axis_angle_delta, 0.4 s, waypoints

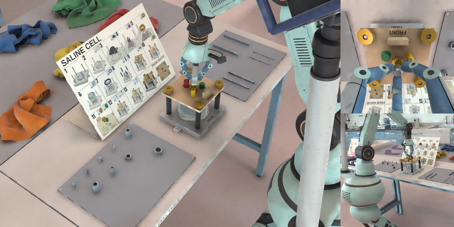R 422 -69 161, 2 2 -100, 49 87 3, 18, tips 0 -16 146, 15 8 147, -16 9 146. Base. Camera -181 870 1100, 43 -57 -70, -80 -60 -1

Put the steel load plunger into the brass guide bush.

position: -1.7 -0.1 4.8; rotation: -0.99 0.12 0.00 0.7; gripper: 6.0; thumb: 0.0 -2.2 0.0; index: 1.8 1.1 -0.1; middle: -1.8 1.0 0.0
base: 0.0 0.0 0.0
